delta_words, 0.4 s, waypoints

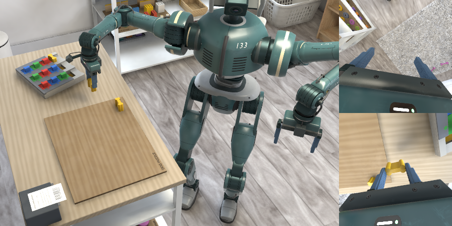R -315 1133 1436, -4 100 -1, -51 -1 86, 51. L 440 1006 958, 0 100 0, 94 0 -33, 110. Base. Camera 2092, 1 67 74, 100 -2 0

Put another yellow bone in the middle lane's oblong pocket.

R left 107 up 1 away 126 ccw 7 tipleft 3 close 6 L right 0 B500500500
